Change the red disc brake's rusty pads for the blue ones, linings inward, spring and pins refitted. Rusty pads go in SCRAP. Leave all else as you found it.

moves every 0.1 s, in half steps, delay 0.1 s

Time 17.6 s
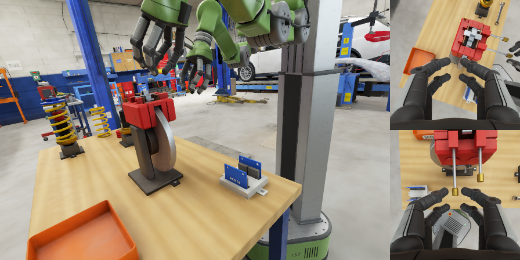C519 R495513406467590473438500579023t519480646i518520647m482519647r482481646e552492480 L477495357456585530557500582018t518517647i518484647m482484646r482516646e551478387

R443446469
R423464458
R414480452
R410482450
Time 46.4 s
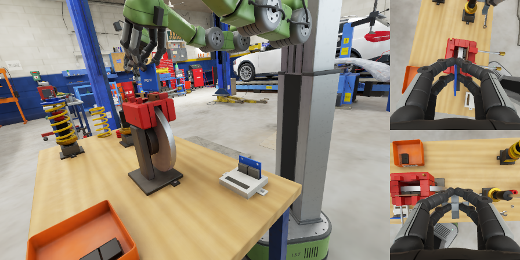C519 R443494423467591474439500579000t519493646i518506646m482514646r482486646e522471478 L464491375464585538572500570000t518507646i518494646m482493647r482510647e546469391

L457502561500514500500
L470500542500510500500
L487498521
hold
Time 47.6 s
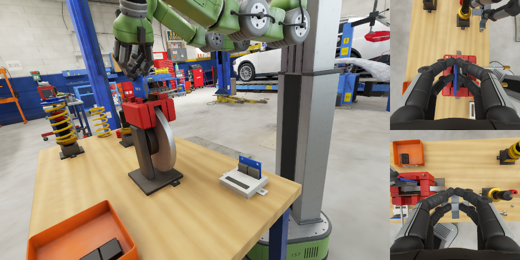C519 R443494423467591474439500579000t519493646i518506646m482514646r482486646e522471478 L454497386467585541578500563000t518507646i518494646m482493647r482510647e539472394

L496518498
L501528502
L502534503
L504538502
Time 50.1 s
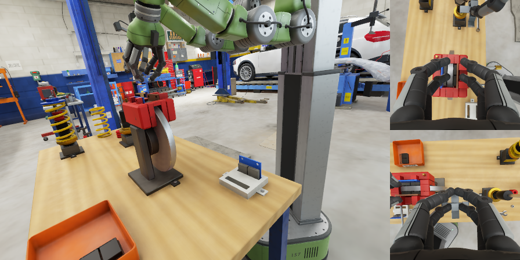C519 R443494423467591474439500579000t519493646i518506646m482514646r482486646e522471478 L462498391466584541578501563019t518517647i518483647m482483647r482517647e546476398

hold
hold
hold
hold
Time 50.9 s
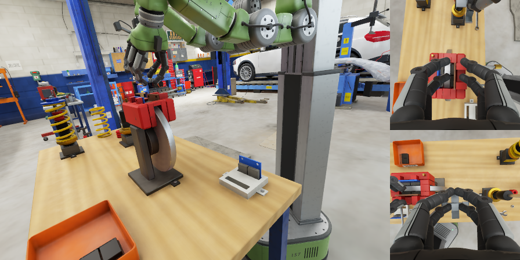C519 R443494423467591474439500579000t519493646i518506646m482514646r482486646e522471478 L462503392467585542578500562019t518517647i518483647m482483647r482517647e547479398

L501534502
L504524502
L504512502
hold
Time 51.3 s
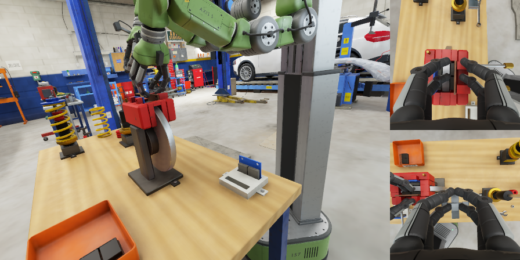C519 R443494422467591474439500579000t519493646i518506646m482514646r482486646e522471478 L462511392467585541578500562019t518517647i518483647m482483647r482517647e548483399

hold
Lt500497500i500503500m500503500r500497500
Lt500495500i500505500m500505500r500495500
Lt500495500i500505500m500505500
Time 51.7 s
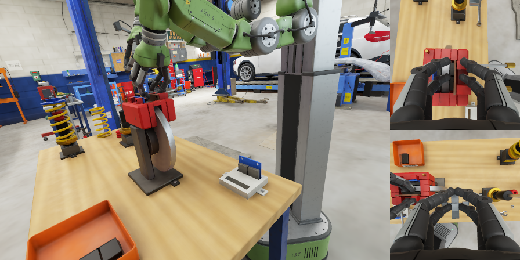C519 R443494423467591474439500579000t519493646i518506646m482514646r482486646e522471478 L462511392467585541578500562016t518516647i518484647m482484647r482516647e548483399

Lt500495500i500506500m500505500r500495500
Lt500495500i500506500m500505500r500495500
Lt500495500i500506500m500505500r500495500
Lt500495500i500506500m500505500r500495500
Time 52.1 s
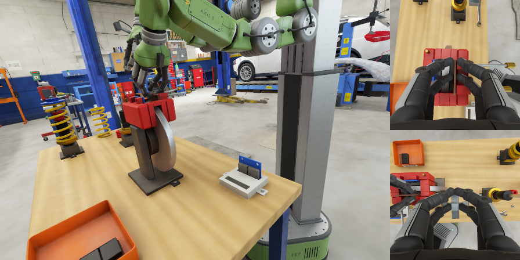C519 R443494423467591474439500579000t519493646i518506646m482514646r482486646e522471478 L462511392467585541578500562003t518509647i518491647m482490647r482510647e548483399

Lt500495500m500505500r500495500
Lt500492496i500512494m500512494r500487494
Lt500488493i500518489m500518490r500481490
Lt500496497i500508495m500508495r500492495
Lt500499499i500503498m500504498r500496498
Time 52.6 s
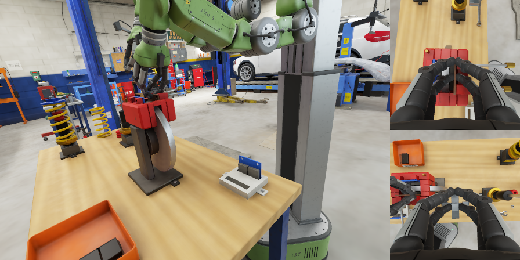C519 R443494423467591474439500579000t519493646i518506646m482514646r482486646e522471478 L462511392467585541578500562000t518506646i518495646m482492647r482507647e548483399

hold
L502486503t500499499
L502474503
L502456503
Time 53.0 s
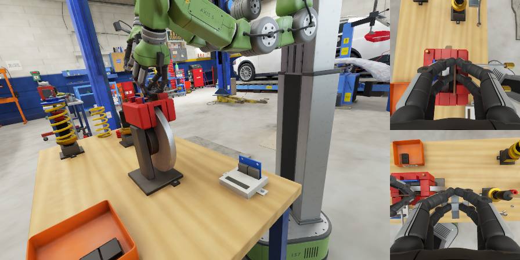C519 R443494422467591474439500579000t519493646i518506646m482514646r482486646e522471478 L462510392467585541578500562000t518507646i518494646m482492647r482508647e548483399

L503444501
L503434501e484468491
L504434502e482474491
L502444503
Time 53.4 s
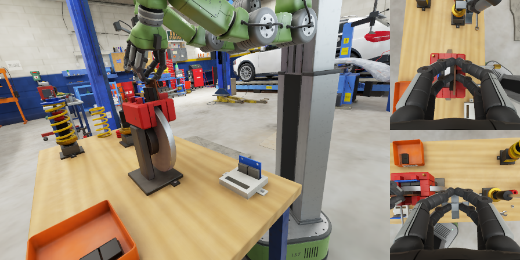C519 R443494423467591474439500579000t519493646i518506646m482514646r482486646e522470478 L463497392467585541578500562000t518507646i518494646m482492647r482508647e546476398

L502458503
L502476503
hold
hold
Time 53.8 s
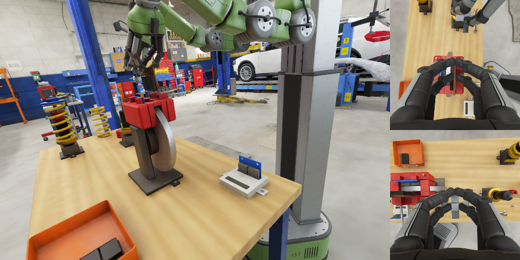C519 R443494422467591474439500579000t519493646i518506646m482514646r482486646e522470478 L462492392467585541578500562000t518507646i518494646m482492647r482508647e545473397

hold
L503498479500492500500
L504496452500482500500
L503496423500472500500
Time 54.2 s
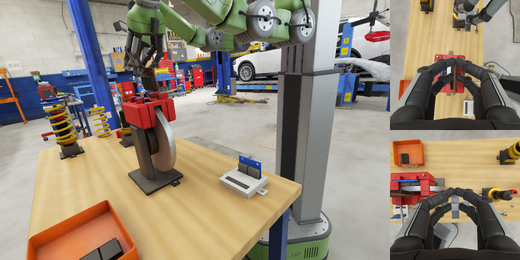C519 R443494423467591474439500579000t519493646i518506646m482514646r482486646e522470478 L462492389466585540576500565000t518507646i518494646m482492647r482508647e545473397

L503496408500464500500
L503496401500462500500
L500500403498460501500
L494508410499460503500t500497499
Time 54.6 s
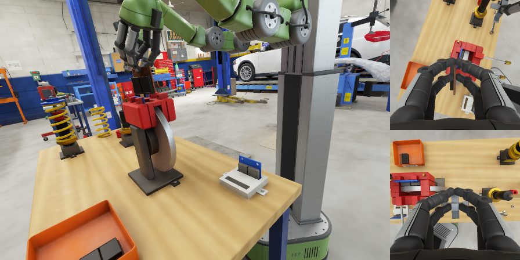C519 R443494422467591474439500579000t519493646i518506646m482514646r482486646e522470478 L462492369457585532558499582000t518507646i518494646m482492647r482508647e545473391

L489520420502460503500
L483532432505462504500
L475544442505462504500
L470556452506462506500
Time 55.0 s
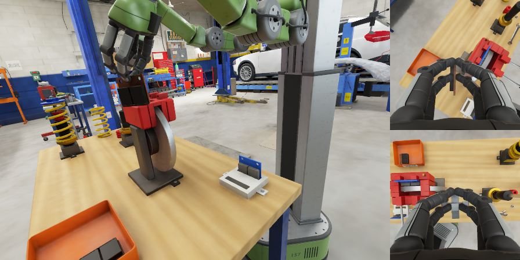C519 R443494423467591474439500579000t519493646i518506646m482514646r482486646e522471478 L459498353449583521533497594000t518507646i518494646m482492647r482508647e545475386

L465564463507460507500t500498499
L460570469508462509500
L459572472509462510500
L459574472509462510500
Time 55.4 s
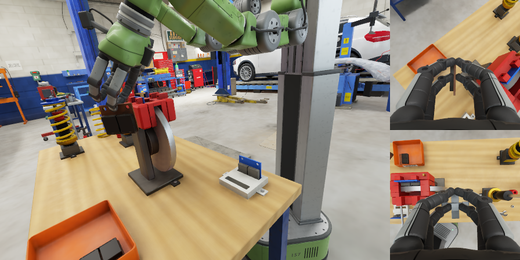C519 R443494423467591474439500579000t519493646i518506646m482514646r482486646e522471478 L449513343440579511504490599000t518507646i518494646m482492647r482508647e544484385

L460574474508462509500
L458574473508462509500
L458574473508462509500
L458574473508462509500
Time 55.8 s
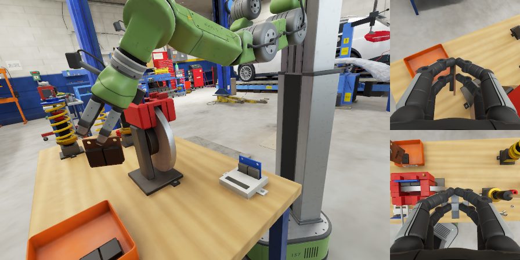C519 R443494422467591474439500579000t519493646i518506646m482514646r482486646e522471478 L441527337435576501482483597000t518507646i518494646m482492647r482508647e542488385

L459574475508462509500
L459572475509464510500
L461568478508466509500
L469554482507470507500
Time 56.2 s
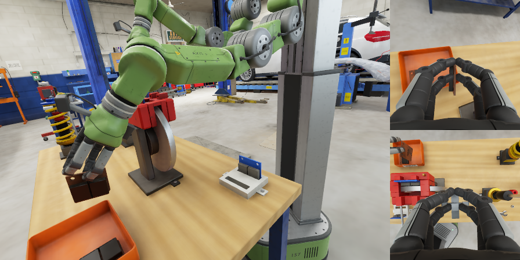C519 R443494422467591474439500579000t519493646i518506646m482514646r482486646e522471478 L432543330432573489459474588000t518507646i518494646m482492647r482508647e538491384

L478536488504478507500
L491516497502488503500
hold
hold
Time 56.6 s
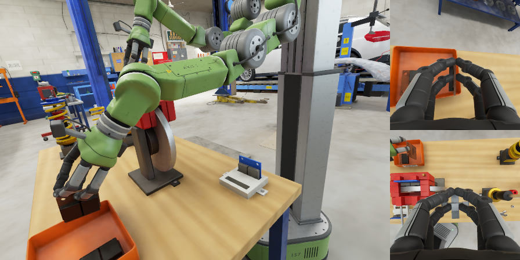C519 R443494422467591474439500579000t519493646i518506646m482514646r482486646e522471478 L428550327432571483449470580000t518507646i518494646m482492647r482508647e534491382

L502496503
hold
hold
L501516502e488484493
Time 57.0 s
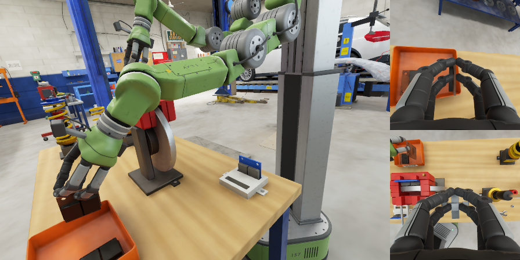C519 R443494422467591474439500579000t519493646i518506646m482514646r482486646e522471478 L428550327432571483449471581000t518507646i518494646m482492647r482508647e533491382

Re500492500 L501534502501500497500e482486488
L503540501502500496500
L503538501
L503530498
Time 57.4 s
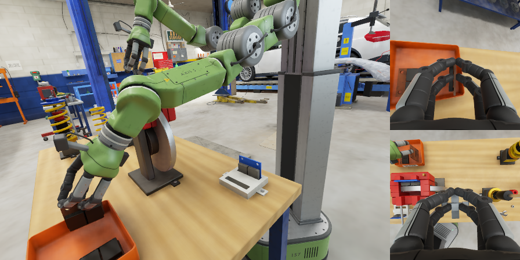C519 R443494422467591474439500579000t519493646i518506646m482514646r482486646e522470478 L428558327433573483448470580000t518507646i518494646m482492647r482508647e531490380

L508524497
L513512491497500502500
L517506489496498505500t500498499
L513504494t500501500i500500499m500501499r500499499
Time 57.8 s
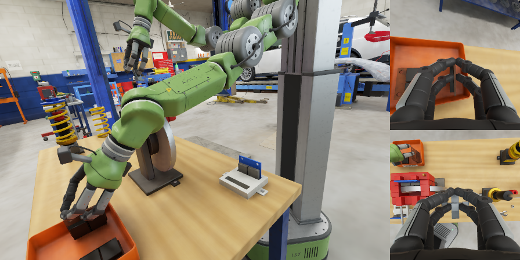C519 R443494423467591474439500579000t519493646i518506646m482514646r482486646e522470478 L430562325432571482448471580000t518507646i518494646m482492646r482508647e531491379

L506502498t500506500i500493500m500496499r500504499
Lt500509501i500490501m500492500r500508500
Li500490501m500492500r500508500
Lm500494501
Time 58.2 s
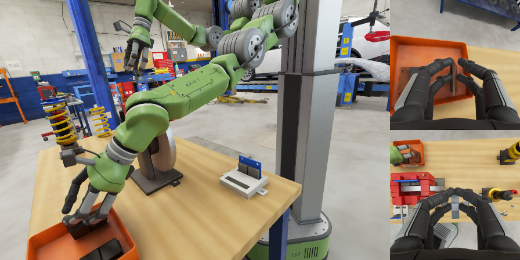C519 R443494422467591474439500579000t519493646i518506646m482514646r482486646e522470478 L430563324432571482448471580011t518514646i518487646m482487646r482513646e531491379

Lt500502500
hold
L504492502
L502472503
